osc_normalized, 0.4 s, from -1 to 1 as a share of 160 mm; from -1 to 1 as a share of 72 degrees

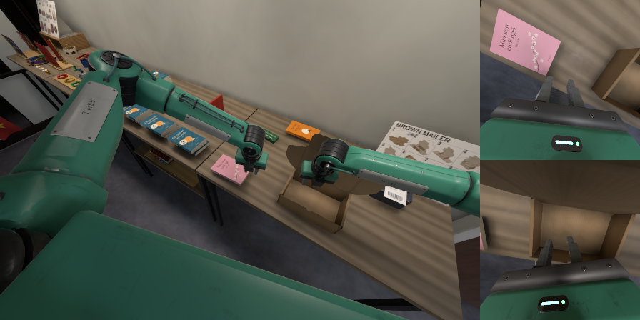R 552 -132 135, 17 1 -98, 4 -100 0, 30. L 545 98 137, 18 1 -98, 3 -100 -1, 30. Base. Camera 131 20 710, 61 18 -77, 29 -96 0

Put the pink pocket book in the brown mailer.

[0.032, 0.231, -0.016, -0.008, 0.005, -0.035, 0.65, 0.086, 0.219, -0.015, 0.010, -0.004, -0.028, 0.65, 0.000, 0.000, 0.000]
